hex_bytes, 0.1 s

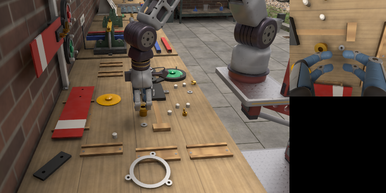R -15 446 775, 0 100 7, 12 7 -99, 22, tips 18 -19 131, 18 19 130, -18 20 130, -18 -19 130. Base. Camera 522, 0 47 88, 100 1 0

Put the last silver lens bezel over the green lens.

7FB9307EA8077FF847D28800800800800800800800800800800800800800800800
